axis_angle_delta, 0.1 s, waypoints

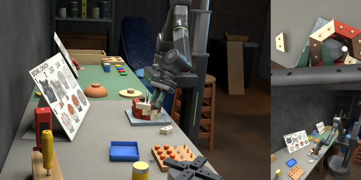R 296 640 87, 43 25 -87, 50 -87 0, 25. Base. Camera 659 1884 527, -21 -94 -28, -98 20 5

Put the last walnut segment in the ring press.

position: 0.0 0.0 -0.1; rotation: -0.44 -0.13 -0.89 0.7; gripper: 3.7
base: 0.0 0.0 0.0
